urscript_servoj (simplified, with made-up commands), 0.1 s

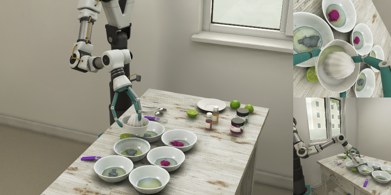R joints 16 33 4 95 25 -77 59, 649 -543 130, 59 -13 -80, 36 -84 40, 90, tips 0 -62 198, 22 15 200, -56 35 199. Torso joints 504. Camera 1860 -1783 1064, -61 66 -43, 74 67 -1
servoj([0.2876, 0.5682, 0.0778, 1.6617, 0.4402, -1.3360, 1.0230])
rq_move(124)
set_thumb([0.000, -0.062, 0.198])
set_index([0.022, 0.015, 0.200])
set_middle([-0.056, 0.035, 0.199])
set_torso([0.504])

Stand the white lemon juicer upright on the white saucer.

servoj([0.2257, 0.5333, 0.0625, 1.8368, 0.4308, -1.4158, 1.0741])
rq_move(145)
set_thumb([0.000, -0.019, 0.193])
set_index([-0.025, -0.014, 0.175])
set_middle([-0.001, 0.002, 0.189])
